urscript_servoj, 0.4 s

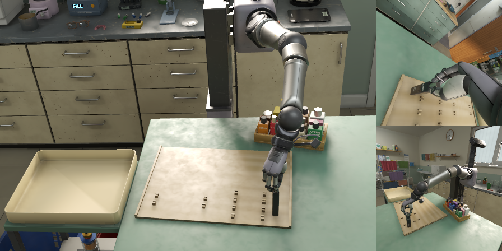R joints 129 62 -75 50 16 -36 38, 95 -790 124, -1 0 -100, -52 -85 0, 8, tips 13 28 105, 20 49 106, 5 50 105, -8 34 53. Torso joints 815. Base. Camera 28 -1876 1102, -13 81 -57, 99 10 -8
servoj([2.2561, 1.0764, -1.3044, 0.8669, 0.2817, -0.6233, 0.6717])
rq_move(229)
set_thumb([0.013, 0.028, 0.105])
set_index([0.020, 0.049, 0.106])
set_middle([0.005, 0.050, 0.105])
set_ring([-0.008, 0.034, 0.053])
set_torso([0.815])
set_base([0.000, 0.000, 0.0000])

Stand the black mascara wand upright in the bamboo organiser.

servoj([2.4264, 0.9918, -1.4974, 0.8428, 0.3097, -0.7638, 0.6047])
rq_move(255)
set_thumb([0.013, 0.032, 0.104])
set_index([0.019, 0.047, 0.105])
set_middle([0.005, 0.049, 0.104])
